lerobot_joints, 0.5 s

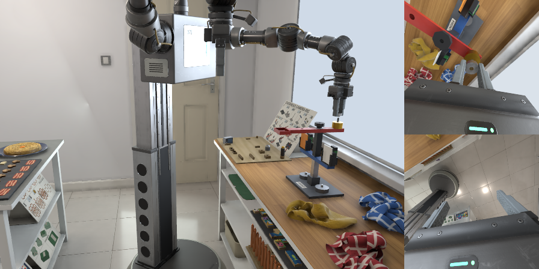R joints -28 138 27 110 -64 34 113, 459 -420 558, 0 0 -100, 48 -88 0, 110. L joints 93 7 -125 32 -73 31 92, 691 258 340, 0 -1 -100, 46 89 -1, 27. Torso joints 930. Base. Camera 905 -1286 629, -49 84 -26, 86 50 0
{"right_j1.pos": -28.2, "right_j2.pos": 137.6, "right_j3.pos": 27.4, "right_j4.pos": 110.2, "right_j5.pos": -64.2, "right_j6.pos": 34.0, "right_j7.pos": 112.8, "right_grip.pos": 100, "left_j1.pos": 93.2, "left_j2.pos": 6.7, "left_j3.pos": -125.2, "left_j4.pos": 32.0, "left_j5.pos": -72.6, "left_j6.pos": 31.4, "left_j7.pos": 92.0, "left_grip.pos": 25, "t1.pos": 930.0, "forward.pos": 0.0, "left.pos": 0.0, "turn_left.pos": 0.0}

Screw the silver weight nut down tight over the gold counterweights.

{"right_j1.pos": -28.2, "right_j2.pos": 137.6, "right_j3.pos": 27.4, "right_j4.pos": 110.2, "right_j5.pos": -64.1, "right_j6.pos": 34.0, "right_j7.pos": 112.8, "right_grip.pos": 100, "left_j1.pos": 92.7, "left_j2.pos": 6.6, "left_j3.pos": -125.6, "left_j4.pos": 31.2, "left_j5.pos": -71.8, "left_j6.pos": 31.8, "left_j7.pos": 91.7, "left_grip.pos": 0, "t1.pos": 930.0, "forward.pos": 0.0, "left.pos": 0.0, "turn_left.pos": 0.0}
